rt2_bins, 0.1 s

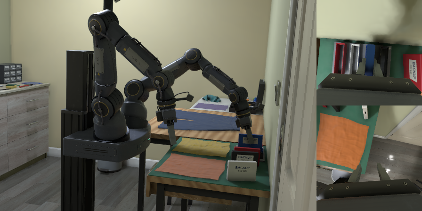R 375 -331 953, 20 6 -98, 30 -95 0, 46. L 659 113 871, 35 0 -94, 0 -100 0, 19. Base. Camera 654 -1681 1305, -24 96 -16, 97 25 5

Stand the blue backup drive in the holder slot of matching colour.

0 128 128 128 128 128 128 148 128 128 128 128 128 128 255 128 128 128
